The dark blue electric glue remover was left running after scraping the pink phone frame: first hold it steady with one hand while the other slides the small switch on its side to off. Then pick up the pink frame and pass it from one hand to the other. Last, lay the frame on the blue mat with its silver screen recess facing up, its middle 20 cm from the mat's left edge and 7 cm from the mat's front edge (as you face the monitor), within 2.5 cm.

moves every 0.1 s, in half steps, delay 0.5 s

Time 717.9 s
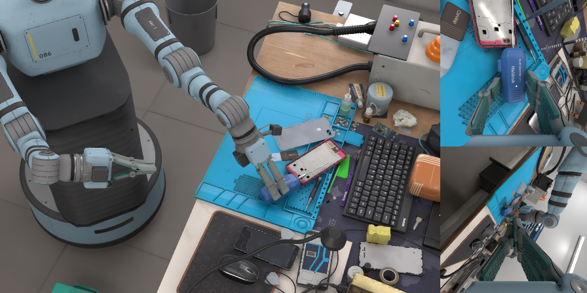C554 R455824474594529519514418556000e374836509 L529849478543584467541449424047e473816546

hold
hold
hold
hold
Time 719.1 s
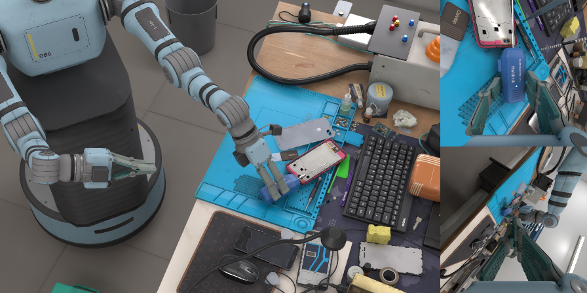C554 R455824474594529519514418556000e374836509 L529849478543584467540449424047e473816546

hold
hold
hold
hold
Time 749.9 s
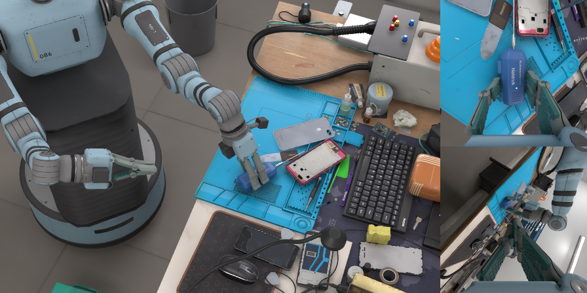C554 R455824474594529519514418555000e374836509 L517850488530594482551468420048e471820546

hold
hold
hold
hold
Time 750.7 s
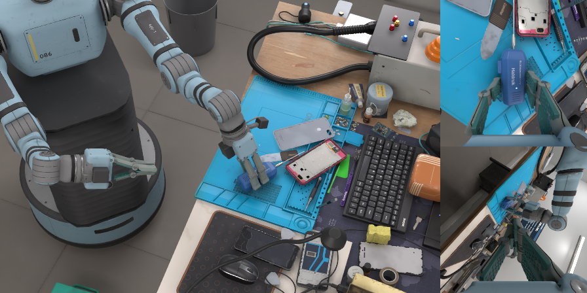C554 R455824474594529519514418555000e374836509 L517850488530594482551468420048e471820546

hold
hold
hold
L495466495496494501500
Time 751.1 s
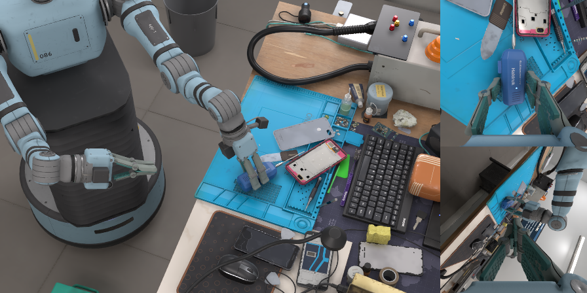C554 R455824474594529519514418555000e374836509 L517850488530594482551468420048e471820546

L490430492493486504500
L481422487489478504500
L474436483487472505500
L470450482485468507500
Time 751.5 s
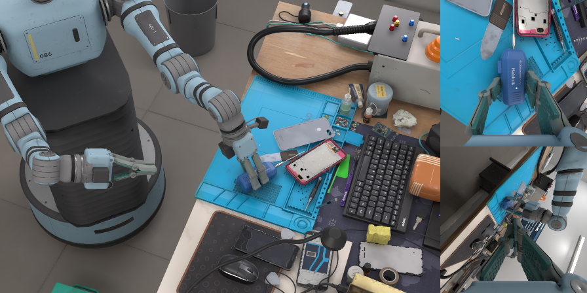C554 R455824474594529519514418555000e374836509 L517850488530594482551468420048e471820546

L468464482485466509500
L466472484486466511500
L464476485486468513500
L464480485486468513500
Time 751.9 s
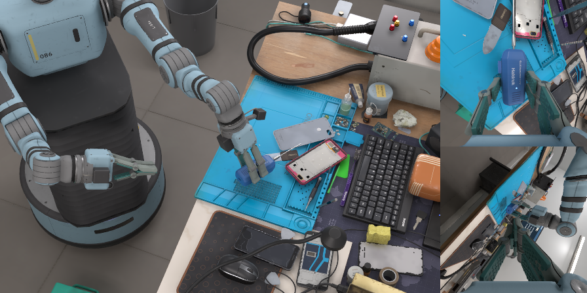C554 R455825474594529519514418555000e374836509 L514838486530593480561465429048e469810544

L464484485488466513500
L465488487488466513500
L463488487489466515500
L463492487489468515500
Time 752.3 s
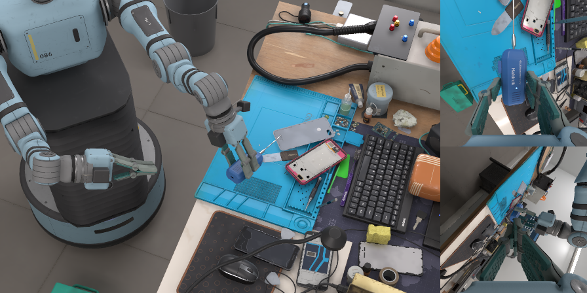C554 R455825474594529519514418555000e374836509 L508831482529593478578463450048e466805542

L465494487489468515500
L466496484489468515500
R502502502 L466496484489468515500
R514516509502498500500 L466494482489466515500
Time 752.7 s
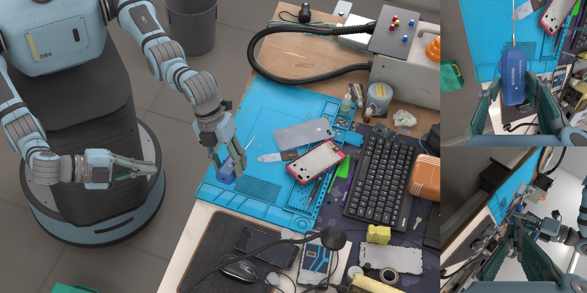C554 R455825474594529519514418555000e374836509 L500828479526593476591468474048e463803540

R528530519506494499500 L468496482489468515500
R535538524508494498500 L470496482487468515500
R536538526506494501500 L474496481486470513500
R534538526506494501500 L483496487491482508500
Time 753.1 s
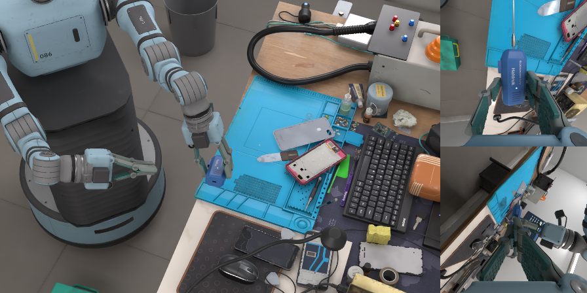C554 R455825474594529519514418555000e374836509 L493827476523594474597477499048e460802539

R529534525506496501500
R518522517
hold
hold
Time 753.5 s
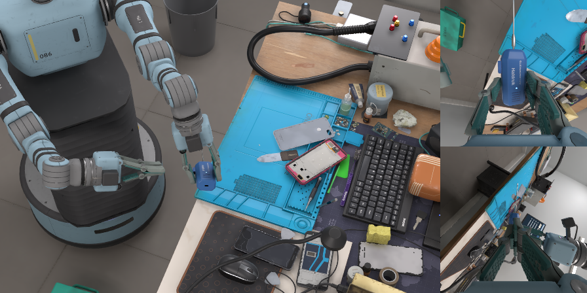C554 R461831478593528524511416552000e378837512 L486827472520594471596488525048e457801538

R500498500500498500500
hold
hold
hold
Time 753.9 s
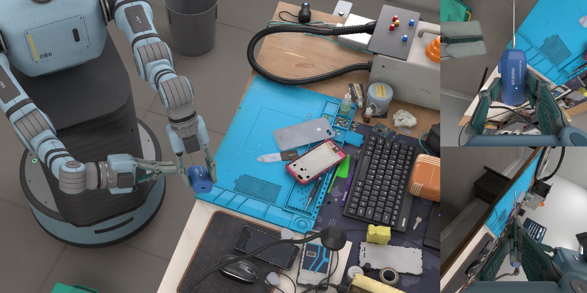C554 R466837482592527527510414550000e379838514 L485826470519593469595491530048e457801538

hold
hold
hold
hold
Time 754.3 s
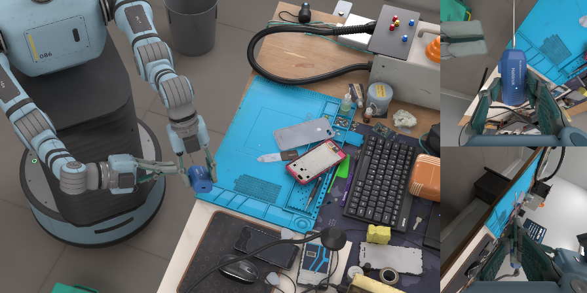C554 R466837482592527528510414550000e380837513 L485826470519593469595491530048e457801538

hold
hold
hold
hold
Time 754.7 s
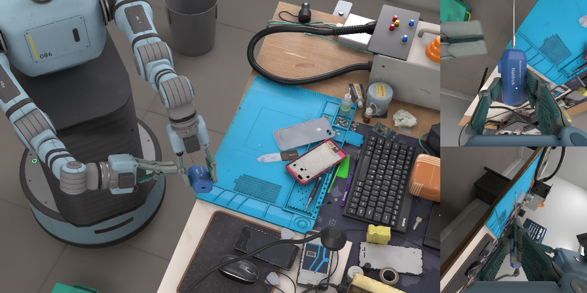C554 R466837482592527528510414550000e379837513 L485826470519593469595491530048e457801538

hold
hold
hold
hold
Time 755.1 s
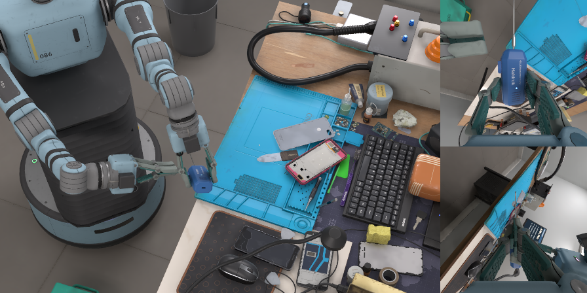C554 R466837482592527528510414550000e379837513 L485826470519593469595491530048e457801538

hold
hold
hold
hold
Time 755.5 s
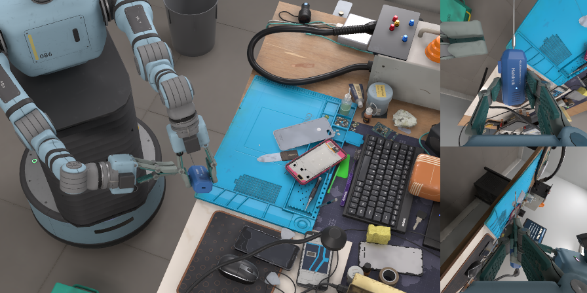C554 R466837482592527528510414550000e380837513 L485826470519593469595491530048e457801538

hold
hold
hold
hold
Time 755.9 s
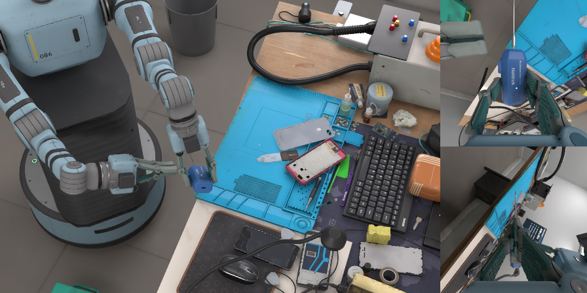C554 R466837482592527528510414550000e379837513 L485826470519593469595491530048e457801538

hold
hold
hold
hold
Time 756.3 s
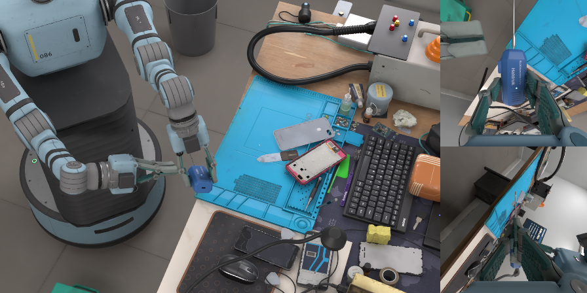C554 R466837482592527528510414550000e379837513 L485826470519593469595491530048e457801538

hold
hold
hold
hold
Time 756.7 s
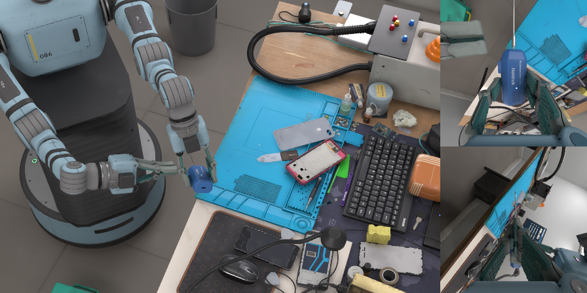C554 R466837482592527528510414550000e379837513 L485826470519593469595491530048e457801538

hold
hold
hold
hold
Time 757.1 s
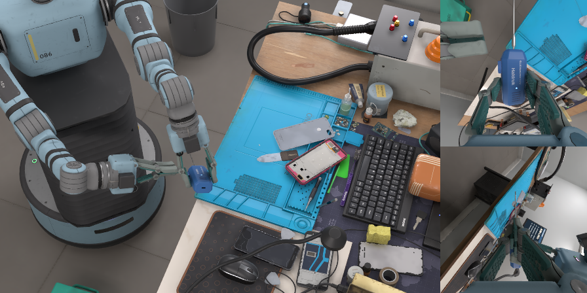C554 R466837482592527528510414550000e379837513 L485826470519593469595491530048e457801538

hold
R516500499500502500500
R531500494
R527496491
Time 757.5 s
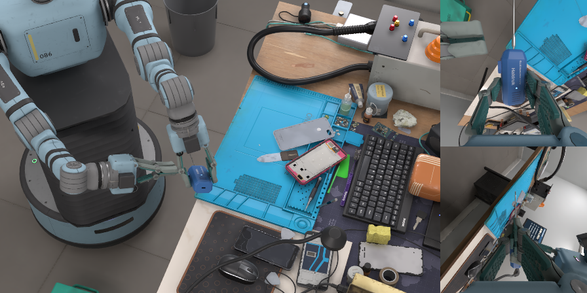C554 R466837482592527528510414550000e379837513 L485826470519593469595491530048e457801538

R512494487
R505492485
R503492485
R502494489
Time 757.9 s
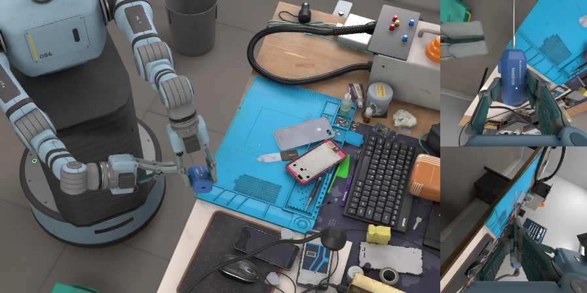C554 R468837482592527528510414550000e381833513 L485826470519593469595490530048e457801538

hold
hold
hold
hold
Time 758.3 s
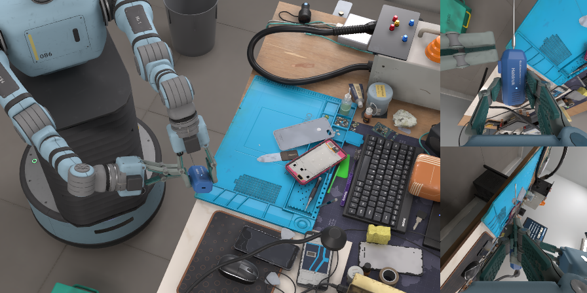C554 R471836479592527528510414550000e381825510 L485826470519593469595491530048e457801538

hold
R483506516500502500500
R464514525502504500510 L500500502500502500500
R460526512511510492508 L508498500499514496500
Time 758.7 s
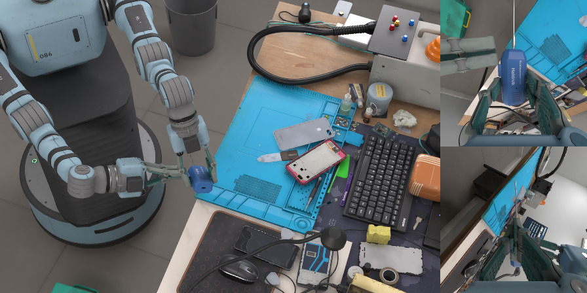C554 R471836478592527528511414550000e381824510 L485826470519593469595491530048e457801538

R467530488518516486512 L516496501500528492500
R472532473521518484500 L520498500500536492500
R471532467523520483511 L522500500500538492500
R469532465523522483500 L522500500498536490500
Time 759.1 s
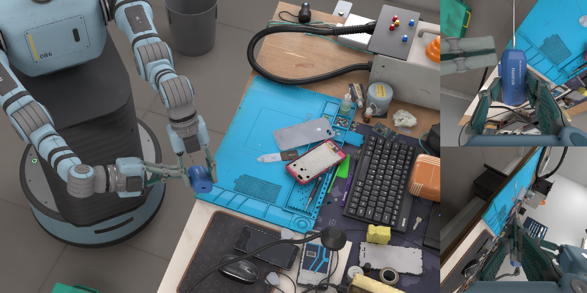C554 R469836480592528526512414550000e380836513 L485826470519593469595491530048e457801538

R467532466522522486506 L520500500498536488500
R465534468522522486500 L520502500500536488500
R461536467522522486506 L520504500500536488500
R457536470522522486500 L520504500498534488500
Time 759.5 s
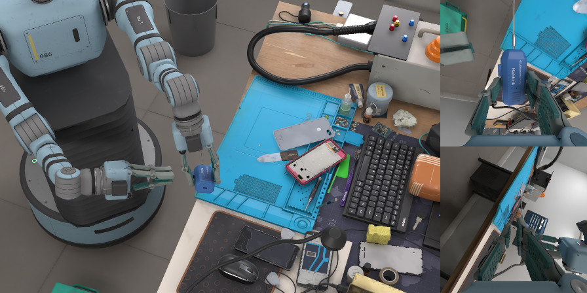C554 R462842477597517518509408538015e374849517 L488826470517593466598486510048e460802539

R453540471522524486506 L522506500497536486500
R449540471522524487500 L522506500499536486500
R450538475522522487500 L521508502499534486500
R469524486515514491500 L521508502497534486500
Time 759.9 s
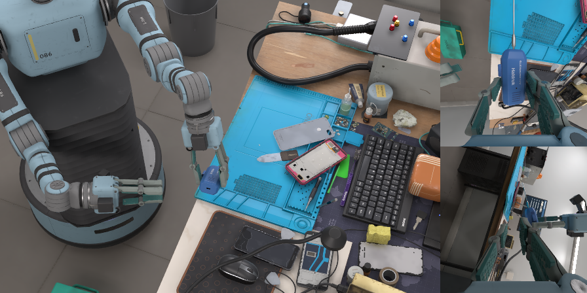C554 R455849470600505504504403522026e368858520 L493827470514591462596478484048e463804541

R489510494 L523510502497534484500
L523512502497534484500
L521512502497534484500
L521512502496534482500
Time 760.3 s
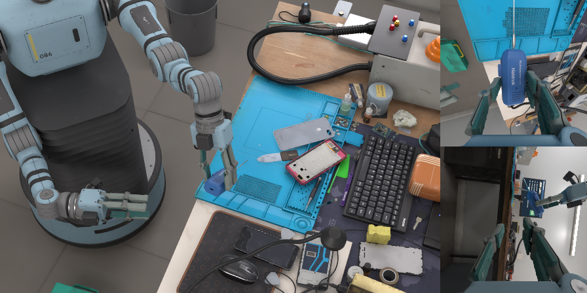C554 R445857464599496488497400506036e361866525 L497828470512590457586469460048e467806542

L521514502498534482500
L521516502498532482500
L523516502498532482500
L529520504498530480500
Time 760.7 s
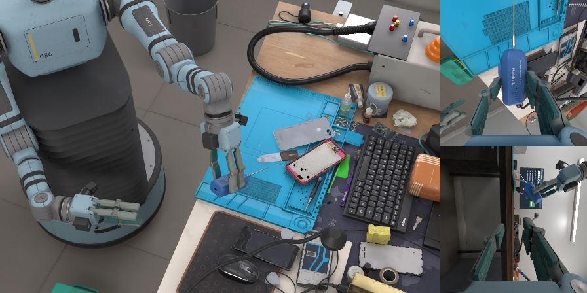C554 R443859462598494483494400502036e360867526 L502831470510588453570460441048e470809544

L538524507498528478500
L553530510499520476500
L564534512503510475500
L570534513504504477500
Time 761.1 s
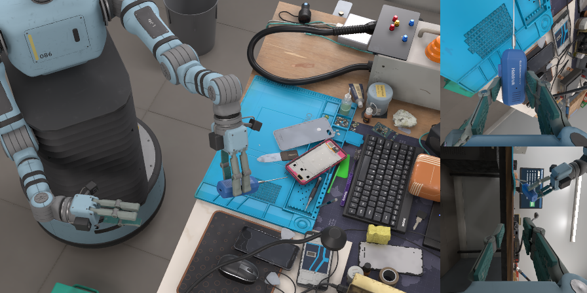C554 R443859462598494483494400502036e360867526 L506834471509586449547451427048e473812546

L568532513504500479500
L549528511503498483500
L525522505
L511514502
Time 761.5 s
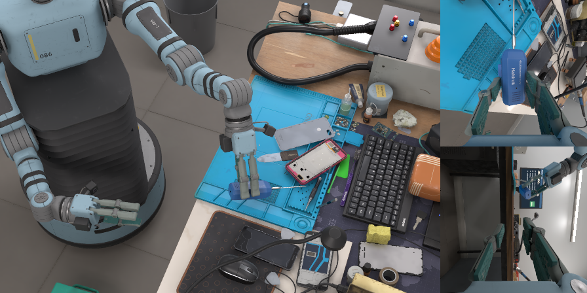C554 R443859462598494483494400502036e360867526 L516840472513584447525446420048e476815548

hold
hold
hold
L500500500500500500500
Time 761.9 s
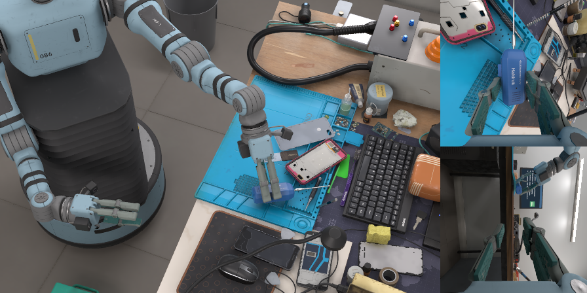C554 R443859462598494483494400502036e360867526 L527847474523583449517445418048e478814550

L500500500500500500512
hold
hold
hold
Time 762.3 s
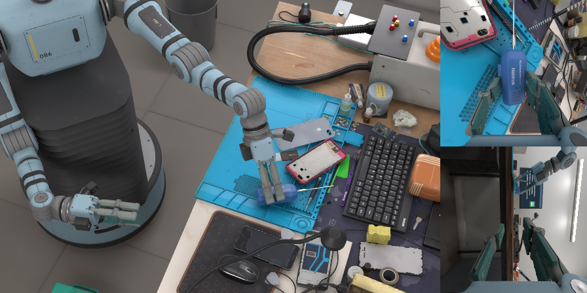C554 R442859462598494483494400502036e360867526 L528848474524583449517445418048e478815550

hold
hold
L499484506500500498500
L498454519501502496500
